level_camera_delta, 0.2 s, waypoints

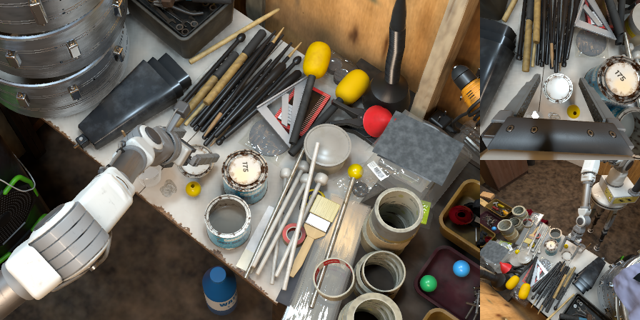R -125 1482 732, 35 84 42, 77 0 -63, 80. Camera 1547, -2 90 43, 100 2 0

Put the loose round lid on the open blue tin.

R506523503501500500500
